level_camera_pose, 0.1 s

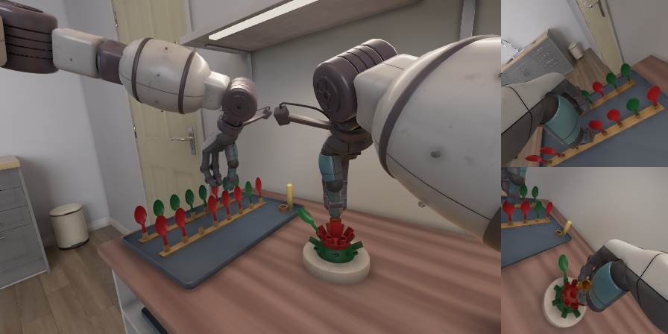R 155 194 452, 0 100 0, 32 0 95, 16, tips 22 41 152, 33 77 154, 8 78 153. L -94 195 674, 0 100 1, 76 0 -65, 37, tips 22 -29 153, 34 -87 155, 9 -87 155. Base. Camera 323, -2 23 97, 100 7 0
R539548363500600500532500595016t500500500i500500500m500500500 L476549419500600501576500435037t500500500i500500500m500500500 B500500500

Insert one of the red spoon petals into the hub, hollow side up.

R539549363500600500532500595002t504529489i498484495m500487494 L477550419500600501576500435029t500495500i500506500m500505500
